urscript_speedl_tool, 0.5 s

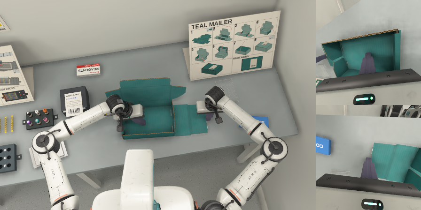R 233 1415 510, 4 100 0, -100 4 -7, 0. L -74 1411 485, 38 92 2, -92 38 -4, 0. Base. Camera 1427, 0 93 38, 100 0 0

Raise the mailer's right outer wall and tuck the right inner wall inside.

speedl(in_tool([-0.001, 0.018, -0.067, -0.06, -0.01, -0.01]), a=5) # right
rq_move(252) # right
speedl(in_tool([0.001, 0.000, 0.000, 0.00, 0.00, 0.00]), a=5) # left
rq_move(255) # left
set_base([0.000, 0.000, 0.000])
